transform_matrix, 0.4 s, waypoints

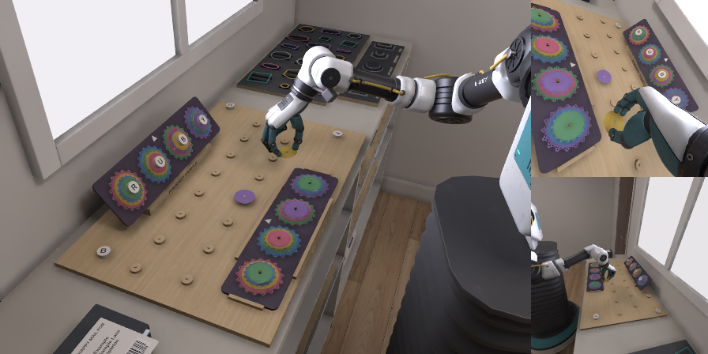R 441 -400 92, -12 -2 -99, 90 41 -12, 32, tips 15 23 124, 23 68 125, 6 71 126, -10 42 56, -22 42 51. Base. Camera 378 585 756, 9 -79 -61, -99 -13 2
matrix: -0.411 0.904 -0.119 0.441 0.911 0.411 -0.021 -0.400 0.030 -0.117 -0.993 0.092; gripper: 0.032; thumb: 0.015 0.023 0.124; index: 0.023 0.068 0.125; middle: 0.006 0.071 0.126; ring: -0.010 0.042 0.056; little: -0.022 0.042 0.051
base: 0.000 0.000 0.000

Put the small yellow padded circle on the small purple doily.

matrix: -0.347 0.937 -0.042 0.416 0.938 0.347 -0.015 -0.278 0.001 -0.044 -0.999 0.083; gripper: 0.017; thumb: 0.016 0.030 0.122; index: 0.023 0.066 0.124; middle: 0.006 0.065 0.124; little: -0.022 0.041 0.051
